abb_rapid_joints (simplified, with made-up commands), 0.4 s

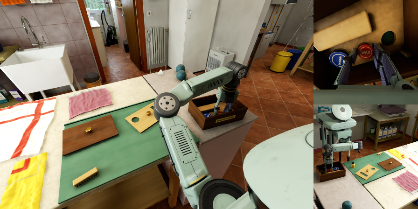R joints -2 114 81 91 65 98 -63, 565 -381 44, 0 0 -100, -50 -87 0, 43. Torso joints 605. Base. Camera 204 181 567, 71 -34 -62, -45 -89 -3
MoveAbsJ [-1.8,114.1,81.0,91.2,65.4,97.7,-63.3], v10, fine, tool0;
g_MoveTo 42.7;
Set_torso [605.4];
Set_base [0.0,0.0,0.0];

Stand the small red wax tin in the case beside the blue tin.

MoveAbsJ [-1.9,114.0,81.1,91.6,65.5,97.4,-63.4], v10, fine, tool0;
g_MoveTo 57.9;
Set_base [0.1,0.0,0.0];
